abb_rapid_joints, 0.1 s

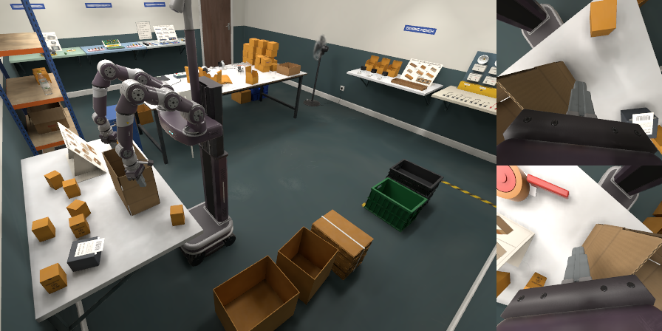R joints 2 52 1 109 -1 26 -45, 417 -201 994, -15 0 -99, -69 72 10, 0. L joints 5 51 1 113 -1 24 -46, 401 220 995, -16 -1 -99, 66 74 -11, 0. Torso joints 876. Base. Camera 598 1332 1854, -51 -63 -59, -79 61 3
T_ROB_R: MoveAbsJ [1.7,52.0,1.4,109.3,-0.8,25.6,-45.4], vmax, fine, tool0;
T_ROB_R: g_MoveTo 0.0;
T_ROB_L: MoveAbsJ [5.1,51.0,1.4,112.5,-0.9,24.0,-46.5], vmax, fine, tool0;
T_ROB_L: g_MoveTo 0.0;
Set_torso [876.4];
Set_base [0.0,0.0,0.0];

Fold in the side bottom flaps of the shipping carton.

T_ROB_R: MoveAbsJ [-0.5,47.1,2.2,113.3,-0.9,22.0,-63.1], vmax, fine, tool0;
T_ROB_L: MoveAbsJ [3.3,46.2,2.1,116.4,0.6,20.7,-65.9], vmax, fine, tool0;
